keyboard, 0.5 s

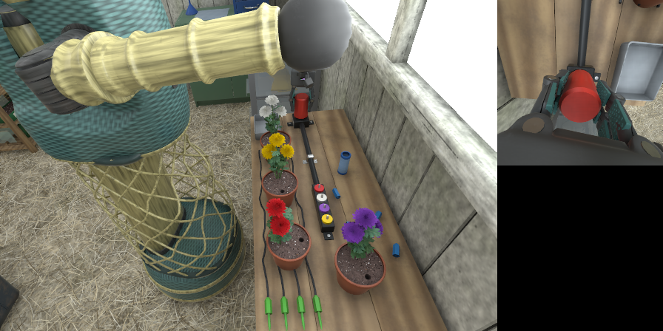R 147 566 882, 0 100 1, -98 -1 20, 49. Camera 657, -6 70 71, 100 9 0

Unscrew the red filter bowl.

> z16
